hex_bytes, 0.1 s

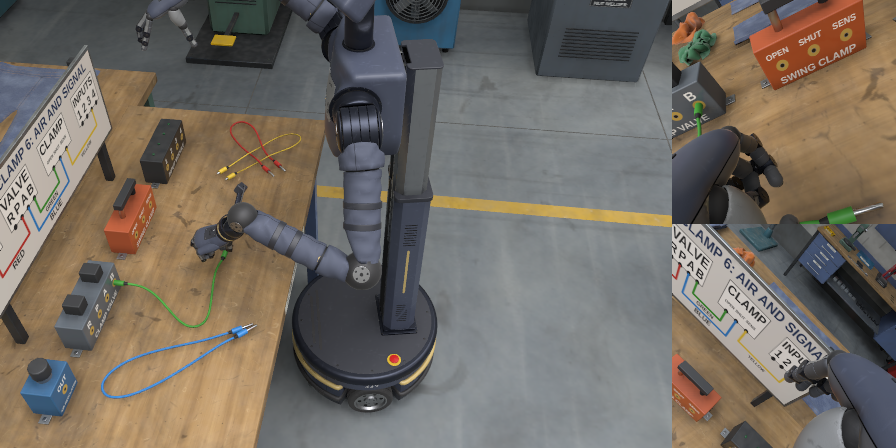R -403 838 1425, 0 100 0, -100 0 -8, 96, tips 15 -12 123, 21 106 124, 4 106 125, -13 107 122, -28 104 102. L -321 1304 1173, 3 97 23, 100 -2 -4, 14, tips 17 -27 107, 17 -68 108, 6 -43 74, -10 -40 66, -21 -39 60. Base. Camera 1366, 0 72 70, 100 0 0

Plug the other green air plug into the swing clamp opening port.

80080080080080080000080080080080080080080080080080080080080080080080D82B8457FD7EE85FD9C800800800800800800800800800800800800800800800800800800
